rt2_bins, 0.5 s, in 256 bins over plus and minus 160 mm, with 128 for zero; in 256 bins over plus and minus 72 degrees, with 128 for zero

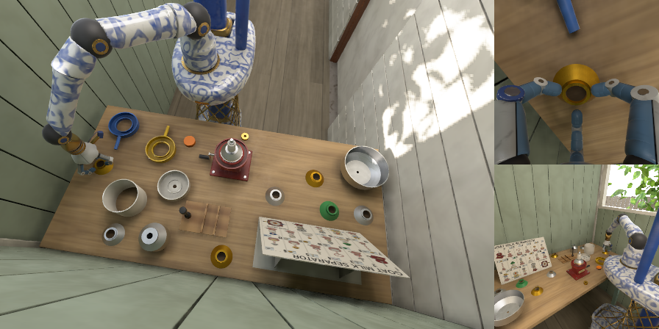R 523 -348 26, 0 0 -100, 77 64 0, 48, tips 0 -33 133, 27 16 133, -28 17 133. Base. Camera 800 271 942, -39 0 -92, -16 99 6

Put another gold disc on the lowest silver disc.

0 128 128 124 128 128 128 190 128 135 128 122 125 128 133 124 128 128 128 128
